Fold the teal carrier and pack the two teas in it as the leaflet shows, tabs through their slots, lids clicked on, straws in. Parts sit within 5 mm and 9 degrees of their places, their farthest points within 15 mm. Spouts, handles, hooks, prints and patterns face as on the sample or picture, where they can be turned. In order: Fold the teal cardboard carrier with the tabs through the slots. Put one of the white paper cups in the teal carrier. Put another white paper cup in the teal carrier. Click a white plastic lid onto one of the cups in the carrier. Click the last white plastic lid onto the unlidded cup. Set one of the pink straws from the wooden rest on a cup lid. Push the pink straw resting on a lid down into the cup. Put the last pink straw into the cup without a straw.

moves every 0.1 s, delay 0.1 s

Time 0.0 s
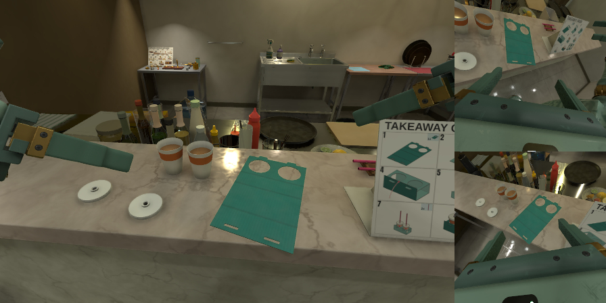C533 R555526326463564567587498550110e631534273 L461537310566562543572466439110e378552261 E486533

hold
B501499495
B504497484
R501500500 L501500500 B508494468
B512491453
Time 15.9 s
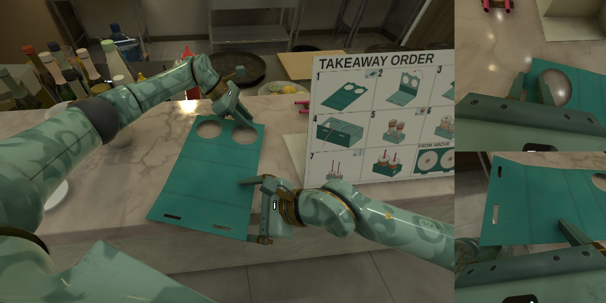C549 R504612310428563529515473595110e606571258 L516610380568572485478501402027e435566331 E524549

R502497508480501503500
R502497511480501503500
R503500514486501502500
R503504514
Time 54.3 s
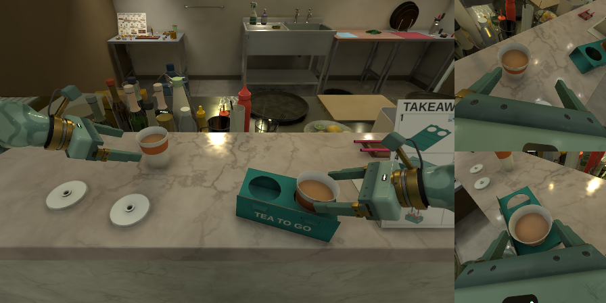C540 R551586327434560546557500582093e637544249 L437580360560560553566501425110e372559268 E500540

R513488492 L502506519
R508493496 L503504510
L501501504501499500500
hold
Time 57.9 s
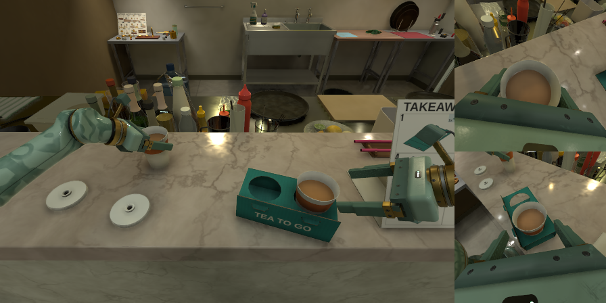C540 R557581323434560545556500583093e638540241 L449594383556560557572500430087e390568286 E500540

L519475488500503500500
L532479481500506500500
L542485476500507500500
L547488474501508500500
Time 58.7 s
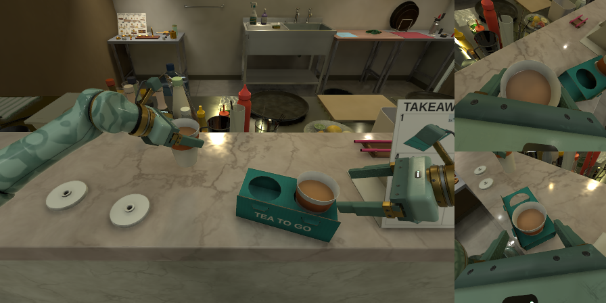C540 R557581323434560545556500583093e638540241 L478581368564560547559500419087e395564291 E500540

L547489473500509500500
L547489473500509500500
L547489473500510499500
L547489473500511500500
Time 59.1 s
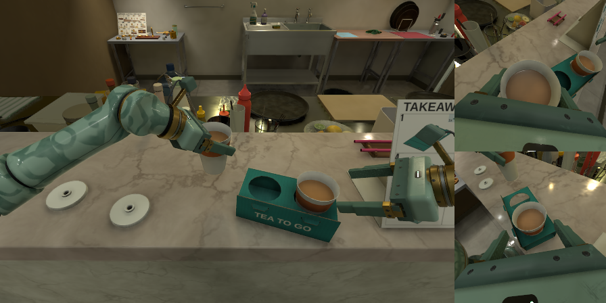C540 R557581323434560545556500583093e638540241 L499577357570560538548500412087e403564297 E500540

L546488473500510500500
L544488475500510500500
L540490477500510500500
L529496483500508500500
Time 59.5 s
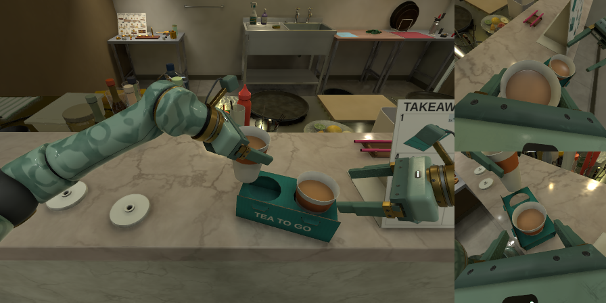C540 R557581323434560545556500583093e638540241 L519573346575560527534500406087e416562303 E500540

L517502489500505500500
L507502494
L502500497
hold
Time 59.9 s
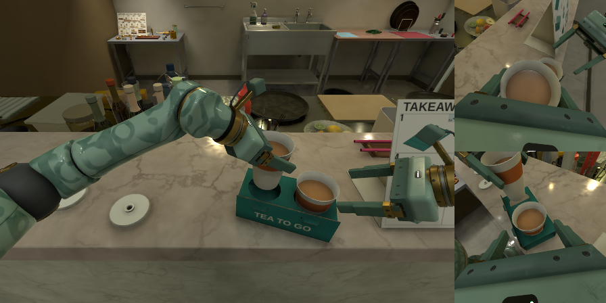C540 R557581323434560545556500583093e638540241 L528573341577561520526500403087e422562305 E500540

hold
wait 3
L498498499
hold
hold
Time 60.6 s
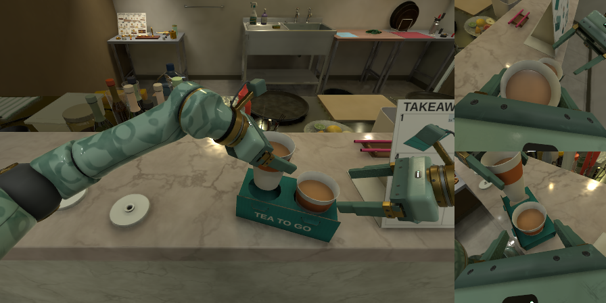C540 R557581323434560545556500583093e638540241 L528573341577561521526500403087e422562305 E500540

hold
L500509498
L500521498
L499527499
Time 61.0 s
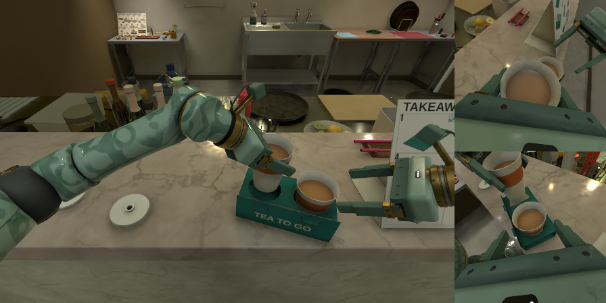C540 R557581323434560545556500583093e638540241 L528576341577561521526500403087e422563305 E500540

L499528499
L499527499
L499525499
L499519499
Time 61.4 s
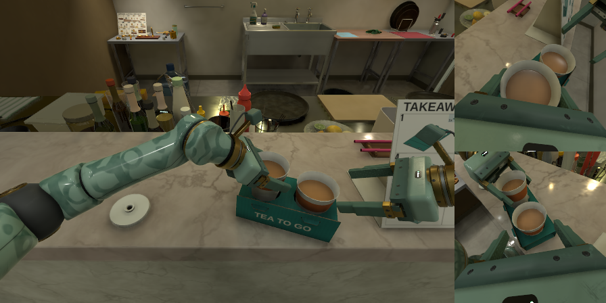C540 R557581323434560545556500583093e638540241 L528589341577560521526500403087e421570302 E500540

L500512499
L500509499
L499507499
L499504499
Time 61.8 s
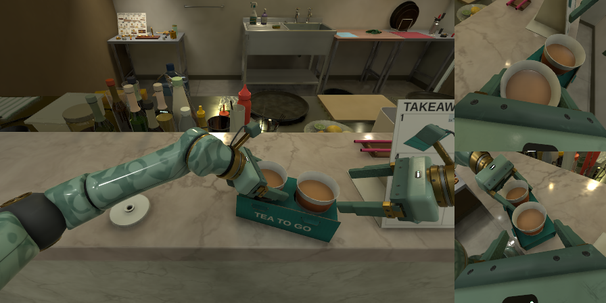C540 R557581323434560545556500583093e638540241 L528595341577561521526500403087e422574300 E500540

hold
hold
L500499500500500500500
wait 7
L499498499500500500510
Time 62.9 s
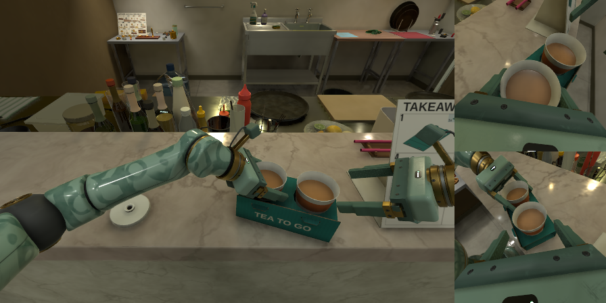C540 R557581323434560545556500583093e638540241 L528595341577560521526500403087e422574300 E500540

L500500500500500500507
L500503500
L500503499
hold
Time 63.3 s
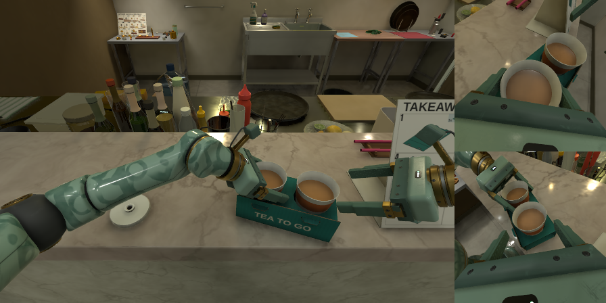C540 R557581323434560545556500583093e638540241 L528596341577560521526500403094e422574300 E500540

L496497498
L490492497
L482486495
L476481494
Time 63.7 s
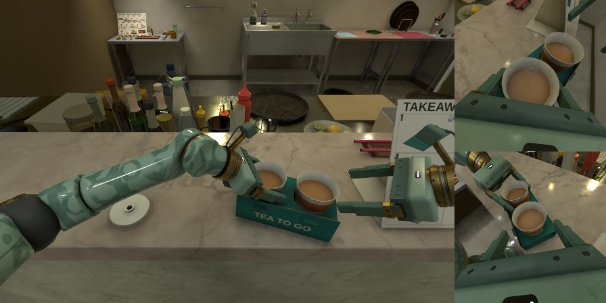C540 R557581323434560545556500583093e638540241 L525594340577560521526500403094e419574300 E500540

L474480493
L473481493
L469488496500497500500
L461498500499493499500
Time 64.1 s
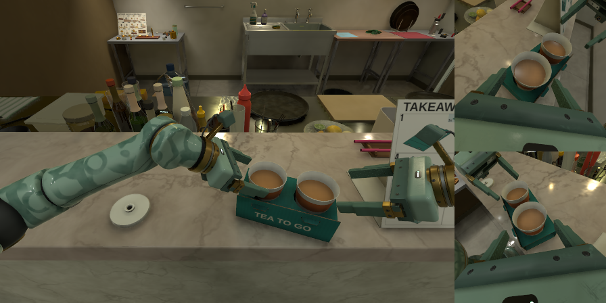C540 R557581323434560545556500583093e638540241 L514586337577560521527500404094e409570298 E500540

L454506503499490499500
L449510504499487499500
L447510505499485499500
L446509504499485499500
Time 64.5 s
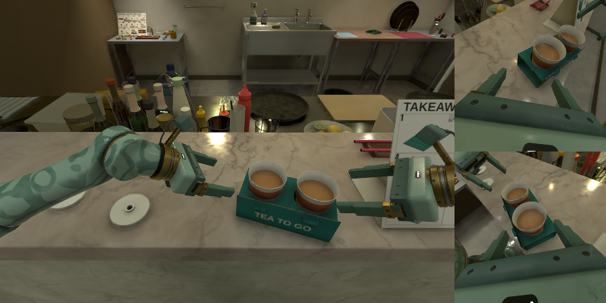C540 R557581323434560545556500583093e638540241 L493589338573559534543498410094e394571288 E500540

L445508504499485500500
L445508504499484500500
L445507504499484500500
L444506503500484500500
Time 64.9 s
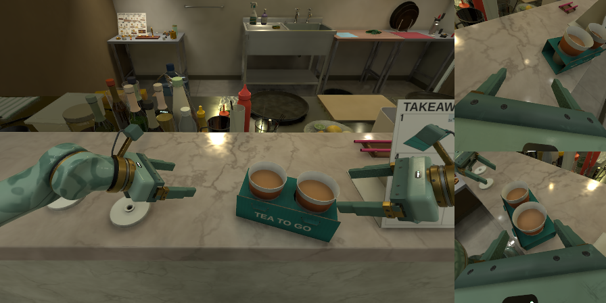C540 R557581323434560545556500583093e638540241 L469592340564560549563497422094e379569272 E500540

L444505503500484501500
L444504503499484501500
L444503502499484501500
L443503501499484501500
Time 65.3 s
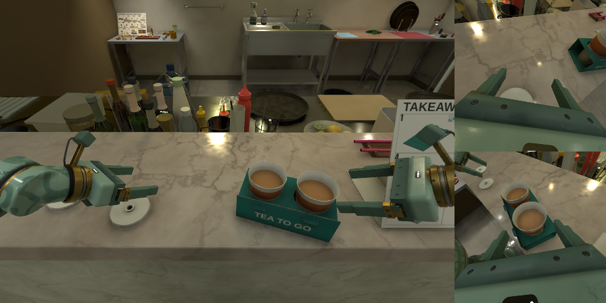C540 R557581323434560545556500583093e638540241 L445594341550561562580497439094e369562257 E500540

L443502501499484501500
L443502501499484501500
L443502501499484502500
L442502501499484502500
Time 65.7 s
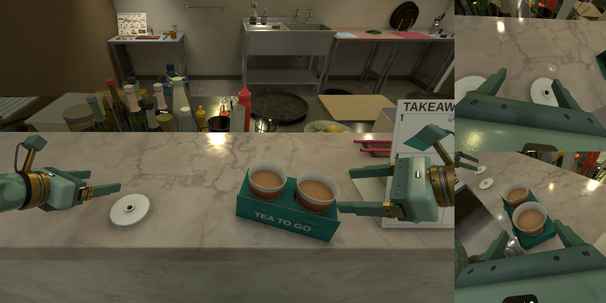C540 R557581323434560545556500583093e638540241 L420595342533562571592498460094e363550245 E500540

L444504501499484502500
L446506502498485502500
L458509503499488501500
L473511504499492501500
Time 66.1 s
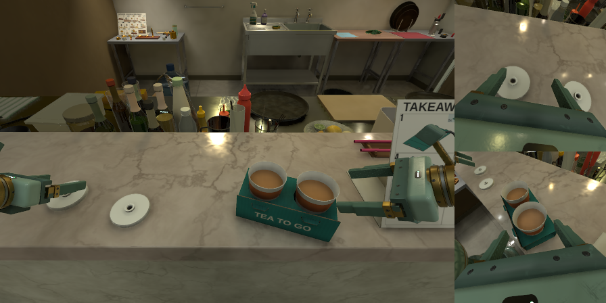C540 R557581323434560545556500583093e638540241 L397597342514564575598499482094e361540239 E500540

L486509503499495501500
L495505501
L499501500
hold
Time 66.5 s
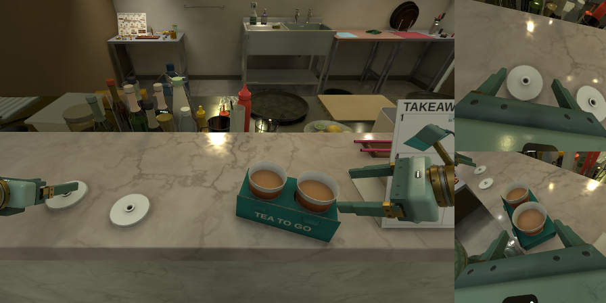C540 R557581323434560545556500583093e638540241 L391600343509565576599500488094e361540239 E500540

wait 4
L501500500
hold
hold
L500500500500500500460
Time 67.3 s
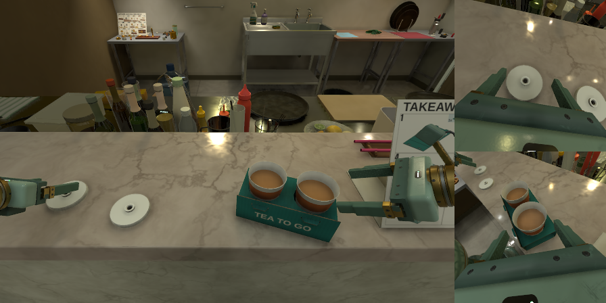C540 R557581323434560545556499583093e638540241 L391600343509565576599500488094e361541239 E500540

L500500500500500500460
L500499499500500500460
L500499499500500500485
hold
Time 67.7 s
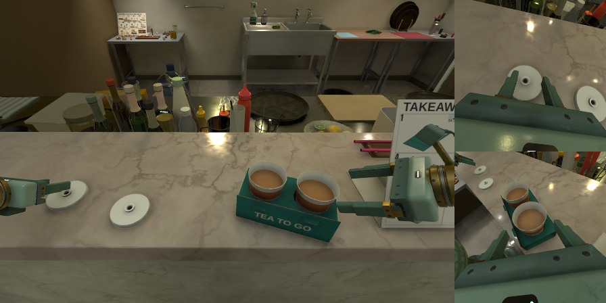C540 R557581323434560545556499583093e638540241 L391600343509565576599500488042e361541239 E500540

L500500500
hold
L499504503
L497512507
L497516508
